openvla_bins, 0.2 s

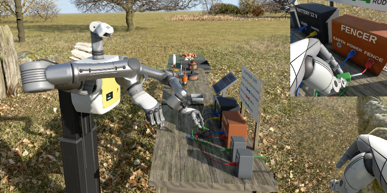R 46 112 1124, 22 88 43, 60 22 -77, 17, tips 15 28 134, 16 74 136, 7 47 80, -11 43 71. L 348 183 1747, 45 88 -12, -65 23 -73, 2, tips 16 -38 133, 18 -63 135, 7 -48 68, -11 -47 60. Base. Camera 812, -2 -96 -29

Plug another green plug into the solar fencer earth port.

128 128 128 128 128 128 40 128 128 128 128 128 128 128 128 128 128 128 128 136 121 148 128 101 118 0 128 128 128 128 128 128 128 128 128 128 128 128 128 128 128
